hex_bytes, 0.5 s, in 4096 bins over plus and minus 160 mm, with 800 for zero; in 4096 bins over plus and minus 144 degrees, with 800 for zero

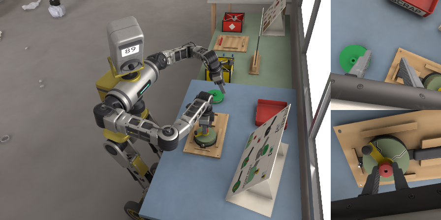R 96 1035 963, 0 100 0, 23 0 97, 27. L 222 955 1197, 34 94 -4, -13 1 -99, 60. Base. Camera 1118, -7 67 74, 99 11 0

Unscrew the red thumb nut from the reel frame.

8048057FD7FA7FE474FFF800800800800800800745800800800
